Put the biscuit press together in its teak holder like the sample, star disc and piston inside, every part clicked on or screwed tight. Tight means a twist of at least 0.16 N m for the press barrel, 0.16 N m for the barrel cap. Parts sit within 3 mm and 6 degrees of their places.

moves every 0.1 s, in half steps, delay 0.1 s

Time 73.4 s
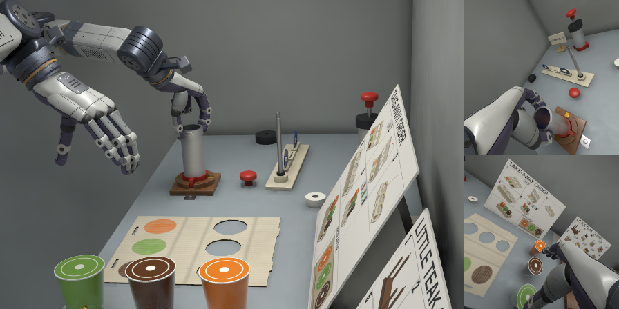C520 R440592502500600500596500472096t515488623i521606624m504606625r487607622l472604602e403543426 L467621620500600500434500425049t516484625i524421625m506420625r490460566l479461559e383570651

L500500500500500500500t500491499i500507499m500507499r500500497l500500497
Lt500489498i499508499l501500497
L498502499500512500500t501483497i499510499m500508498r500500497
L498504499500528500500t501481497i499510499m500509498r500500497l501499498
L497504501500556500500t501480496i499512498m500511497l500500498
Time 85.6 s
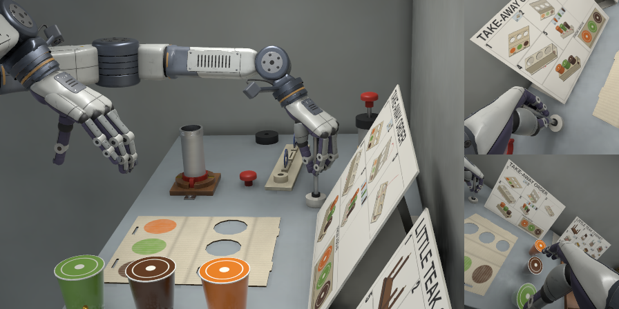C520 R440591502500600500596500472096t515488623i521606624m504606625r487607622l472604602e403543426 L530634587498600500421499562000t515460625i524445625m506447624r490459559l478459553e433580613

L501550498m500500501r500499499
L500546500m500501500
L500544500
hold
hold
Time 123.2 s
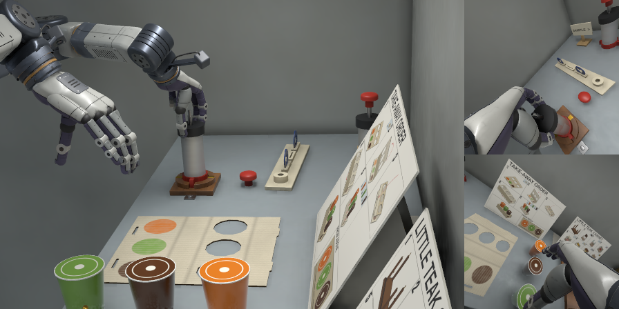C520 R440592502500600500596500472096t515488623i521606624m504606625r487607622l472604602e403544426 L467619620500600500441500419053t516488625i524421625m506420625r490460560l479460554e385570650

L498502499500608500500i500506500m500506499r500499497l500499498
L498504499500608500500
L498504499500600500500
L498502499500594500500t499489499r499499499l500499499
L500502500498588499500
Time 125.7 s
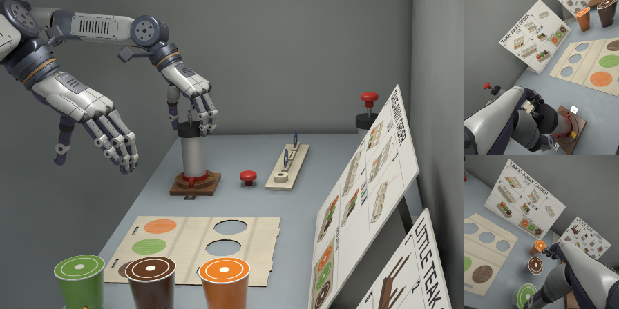C520 R440592502500600500596500472096t515488623i521606624m504606625r487607622l472604602e403544426 L467619620500600501412499547067t515494624i523412626m506413626r490460564l479461558e368560652

L498500499498422499500
L498500499497422501500
L500500500500418500500
L503500499500412500500
L504500500500404500500
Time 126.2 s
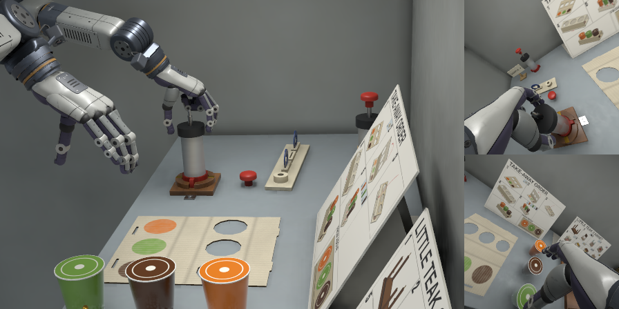C520 R440592502500600500596500472096t515488623i521606624m504606625r487607622l472604602e403544426 L467619620500600500402500480067t515494624i523412626m506413626r490460566l478461560e370558652

L504500502500394500500
L502502501500386500500t500495500i500504500m500505500
L502502501500384500500
L500502500501410503500i500504500m500505500
L498500499501452503500t500496500i500505500m500505500
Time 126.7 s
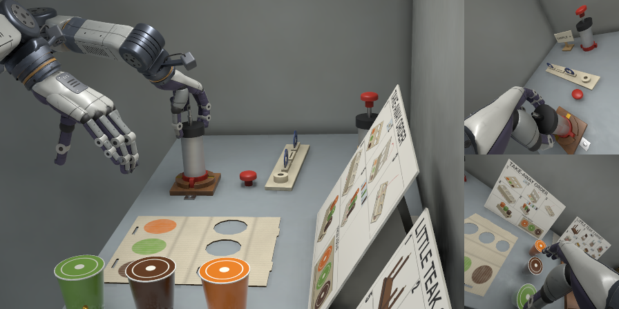C520 R440592502500600500596500472096t515488623i521606624m504606625r487607622l472604602e403544426 L467619620501600499457500410059t515490625i523416626m506417626r490460566l478461560e391573648

Lt500496500m500506500
Lt500501500i500505500m500501500
Lt500499500i500501500m500501499
Lt500494500i500502500m500503499r500500499l500500499
Lt500489499i500504499m500506498r500500497l501500497
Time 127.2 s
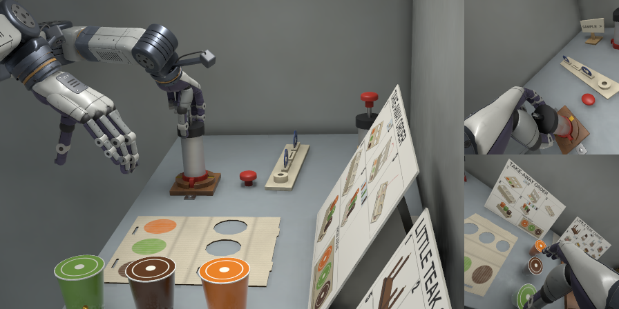C520 R440592502500600500596500472096t515488623i521606624m504606625r487607622l472604602e403544426 L467619620501600500469500405056t515489625i524419626m506418626r490460566l478461560e393575647

L499500497500502500500t500485498i499507499m500508498
L498502499500514500500t500481497i499509499m500511498r500500497l501500497
L500504500500534500500i499510499r500500497
L500502500500564500500t500482497r500500497l500500498
L500502500500590500500t500481497r500500497l500500498
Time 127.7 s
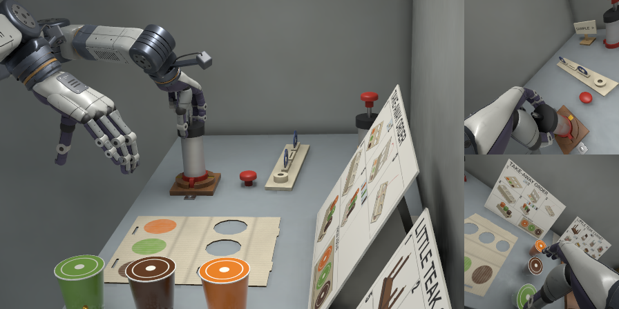C520 R440592502500600500596500472096t515488623i521606624m504606625r487607622l472604602e403544426 L467619620500600500454500411052t515487624i524420625m506419625r490460561l479461556e387570649

L497502501500602500500r500500497l500499498e405428518
L497502501500604500500
L500502500498600499500r500499498l500499498
L497504501498596499500
L497502501498588499500e471464495
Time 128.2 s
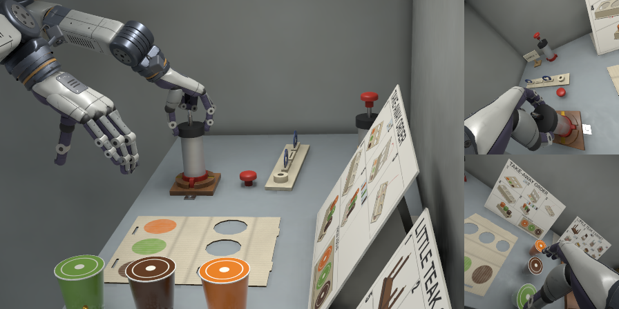C520 R440592502500600500596500472096t515488623i521606624m504606625r487607622l472604602e403544426 L467620620500600500401500486052t515487624i524420625m506419625r490459558l479459552e369555651

L499502502500578500500r500499499l500499499
L502502501500574500500
L501502503500574500500
L501502503498576499500t501482498r499499499
L499502502500580500500
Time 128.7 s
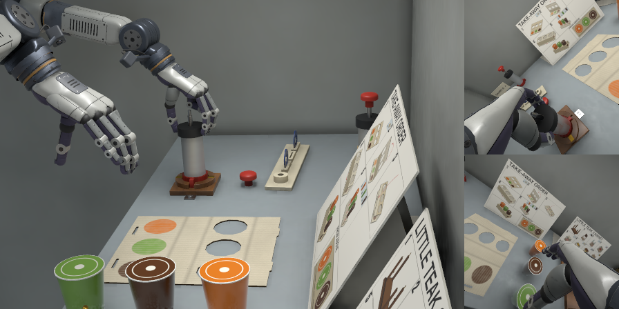C520 R440592502500600500596500472096t515488623i521606624m504606625r487607622l472604602e403544426 L467620620500600500410500544052t515487624i524420625m506419625r490458557l478458551e369557652

L500502500500592500500
L500502500500598500500
L502502501500590500500
R500500500 L502500501500576500500
L500500500500560500500
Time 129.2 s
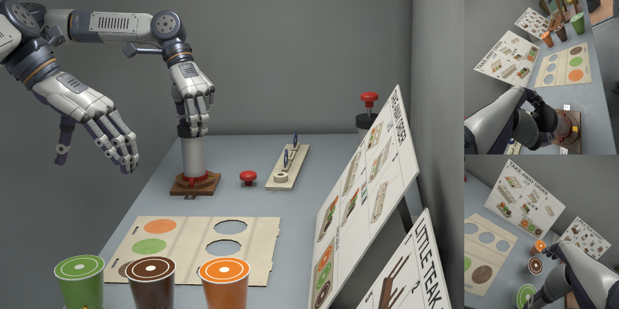C520 R440592502500600500596500472096t515488623i521606624m504606625r487607622l472604602e403544426 L467620620500600499471501596052t518487625i523420625m506420625r490458556l478458551e383568650

L499500502500546500500t497481497
L497500501503534499500
L497500501502524501500
Lt494481497
hold
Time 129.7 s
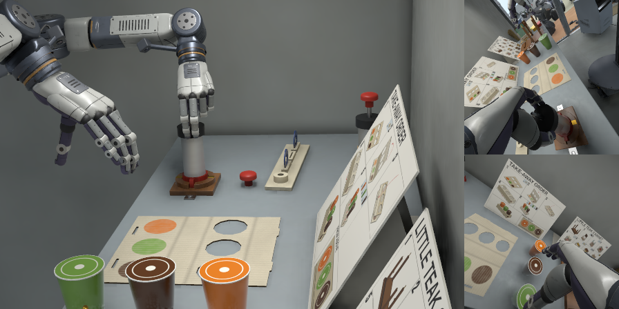C520 R440592502500600500596500472096t515488623i521606624m504606625r487607622l472604602e403544426 L467620620500600500497500600052t519487624i523420625m506420625r490458556l478458551e390572648

hold
L500500500501512498500
L500500500501522498500
L500500500500518500500t493481497
hold
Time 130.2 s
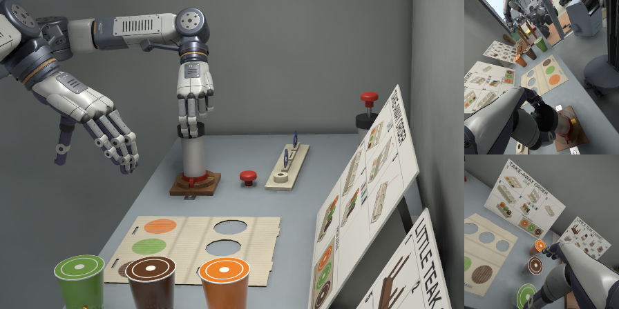C520 R440592502500600500596500472096t515488623i521606624m504606625r487607622l472604602e403544426 L467620620501600500505500600052t520487625i523420625m505420625r490458556l478458551e392573648

hold
L499500502500504500500t492486498i500508500m501507499
Lt497495500i500503500m500502500
Lt500501500i500499500m500499500
L500498500500502500500t500503500i500497500m500497500
L500480500500498500500t500505500i500495500m500495500
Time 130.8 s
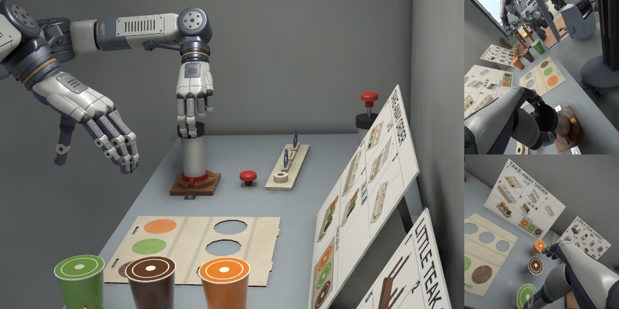C520 R440592502500600500596500472096t515488623i521606624m504606625r487607622l472604602e403544426 L467619620500600500507500600056t520488625i523417625m505418626r490458556l478458551e392573648

L500458500500496500500t497507500i500494500m501493500r500500503l501502502
L500436500500492500500t496505500i500497500m501496500r500501504l500501503
L508430498500490500500t496496500i501504500m501504500r500502509l501502508
L537464495500490500500t497495500i501504500m501505500
L568512492500492500500i500504500m500505500
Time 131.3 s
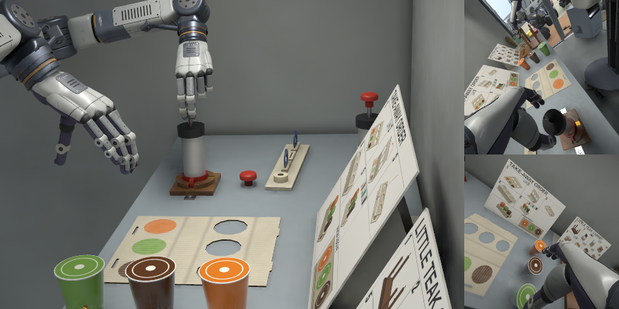C520 R440592502500600500596500472096t515488623i521606624m504606625r487607622l472604602e403544426 L469607620501600500500500600059t516490625i524416626m506416626r490460565l479461559e394573647

L580556492500492500500i500501500m500501500l500500501
L570578493500492500500t500493500i500504500m500504499r500500499l500500499
L557588495500492500500t500498500i500502500m500503499r501500500l501500500e541526472
L550590496500492500500t501490499i500506500m500506499r500500498l500500498e542524470
L550586496501492498500t500502500i500499500m500498500r500500501l500500501
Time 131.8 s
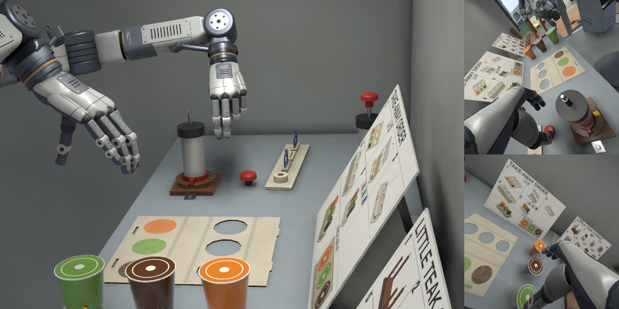C520 R440592502500600500596500472096t515488623i521606624m504606625r487607622l472604602e403544426 L486625618500600499493501600048t515484625i524420626m506422625r490460565l479461559e409581638

L549580495501492498500l500500501
L543558496
L534534496
L522512498501498498500
L510506499
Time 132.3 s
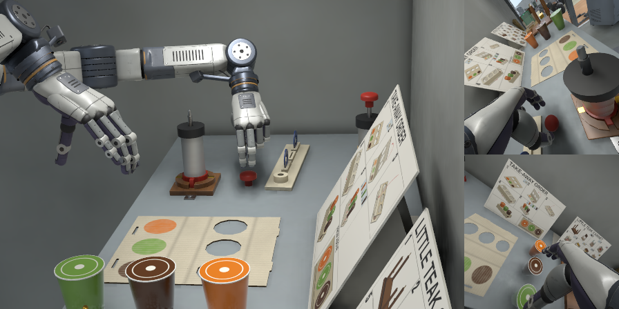C520 R440592502500600500596500472096t515488623i521606624m504606625r487607622l472604602e403544426 L496638617500600499489501599054t515487625i524419626m506419625r490460566l479461560e418586630

hold
hold
L500500500
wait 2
L500522500501500503500
L499542502t500495500i500505500m500505501
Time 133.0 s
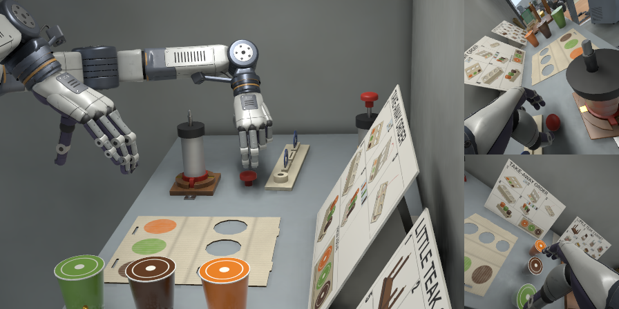C520 R440592502500600500596500472096t515488623i521606624m504606625r487607622l472604602e403544426 L497639617500600500488500599054t515487625i524419626m506419625r490460566l479461560e418587630

L500548500
L501536503500498500500t500495500i500505500m500505500
L500520500t500495500i500505500m500506500
Lt500496500i500506500m500506500
Lt500495500i500506500m500506500
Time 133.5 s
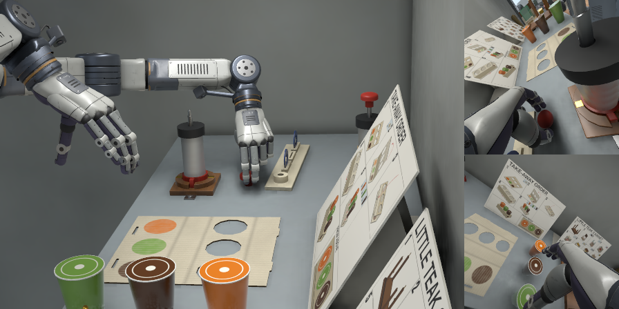C520 R440592502500600500596500472096t515488623i521606624m504606625r487607622l472604602e403544426 L496647618499600500488500599040t515481625i524426626m506426626r490460566l479461560e419590628

Lt500495500i500506500m500506500
Lt500495500i500506500m500506500
Lt500499499i500501499m500501499
Lt500494498i500502499m500502498r500500499l500500499
Lt501488497i499504499m500504498r500500497l500500498
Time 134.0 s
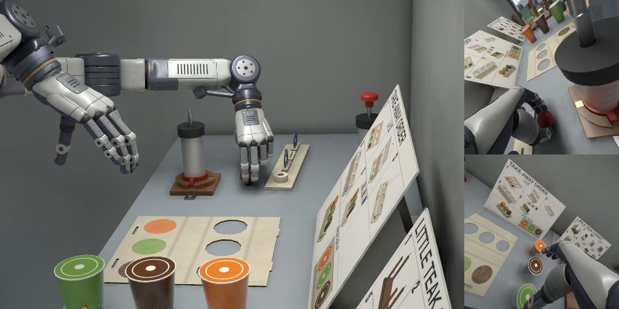C520 R440592502500600500596500472096t515488623i521606624m504606625r487607622l472604602e403544426 L496647618500600500488500599032t515478624i524431625m506432625r490460566l479461560e419590628

Lt501486497i499506499m500506498l501500497
L500490500t501488498r500500497
L498472499498500499500r500500497l501499497
L496444500496500495500r500500497
L490420501495502493500r500500497l500500498
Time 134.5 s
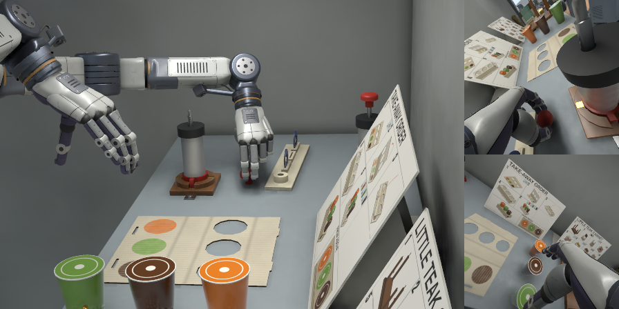C520 R440592502500600500596500472096t515488623i521606624m504606625r487607622l472604602e403544426 L496644617500600499488501599030t515476624i524431625m506432625r490460561l479460556e418588630

L481402505494502490500r500500497l500500498
L472396505492500489500e452460545
L460396506490500490500r500499498l500499498e444460547
L453400506490500490500e436462545
L443404507490500490500
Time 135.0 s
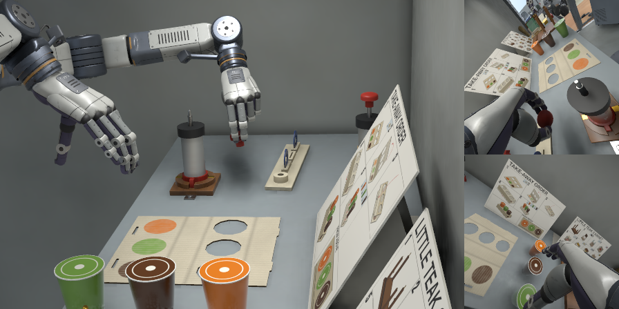C520 R440592502500600500596500472096t515488623i521606624m504606625r487607622l472604602e403544426 L489616618510599493489509599030t515476624i524431625m506432625r490459558l479460552e405579641

L435410510490500490500r500499499l500499499
L423422510490500490500
L416436511491500491500
L424458508493500492500r499499499
L442486507494500494500
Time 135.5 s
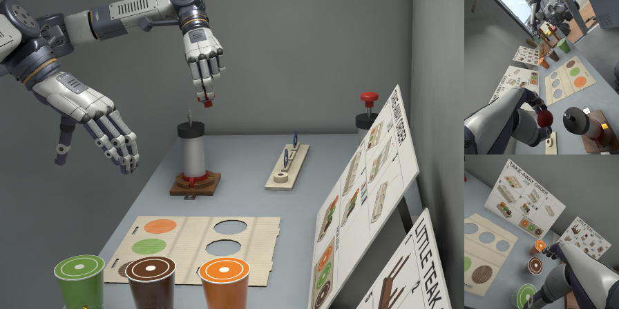C520 R440592502500600500596500472096t515488623i521606624m504606625r487607622l472604602e403544426 L472599620519597486490516598030t515476624i524432625m506432625r490458557l478459551e383568650

L465506506495500497500
L483510502
L495506502
hold
hold
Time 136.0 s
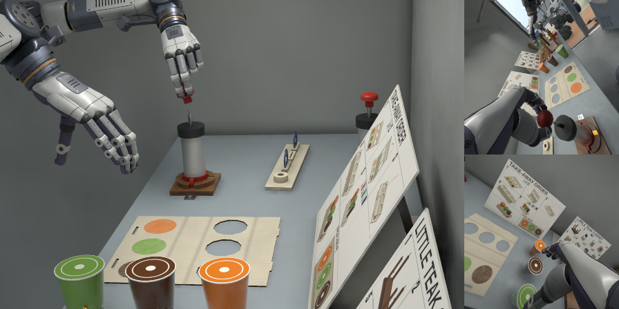C520 R440592502500600500596500472096t515488623i521606624m504606625r487607622l472604602e403544426 L465599621521596484490519598030t515476624i524432625m506432625r490458556l478459551e377564652

hold
hold
hold
L499506502497500496500
L496512503
L495514504497500494500
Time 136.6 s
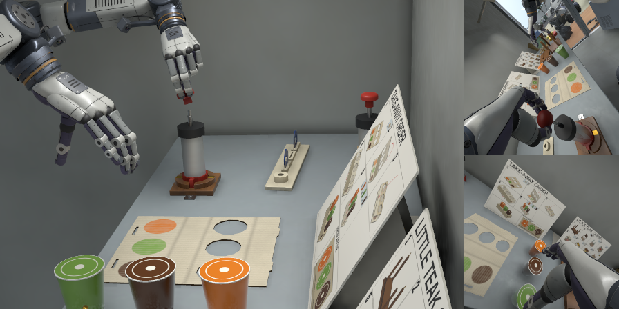C520 R440592502500600500596500472096t515488623i521606624m504606625r487607622l472604602e403544426 L465600621522596482490520597030t515476624i524432625m506432625r490458556l478459551e376564652

L496514503497500494500
L499512502
L500512500
L502510496
L506506494501500503500
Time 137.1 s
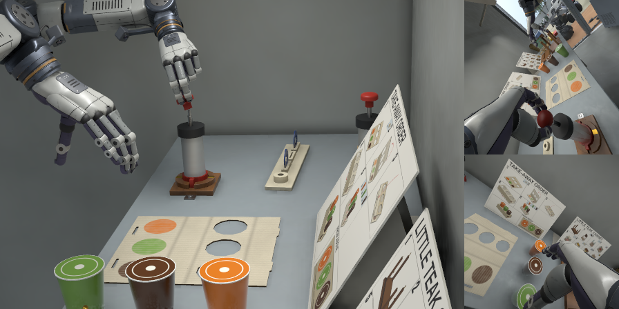C520 R440592502500600500596500472096t515488623i521606624m504606625r487607622l472604602e403544426 L465603621525595481491522597030t515476624i524432625m506432625r490458556l478459551e374563652

L508502493509500512500
L511502492519500524500
L512506491525500530500
L511506492523500529500
L505504496514500519500
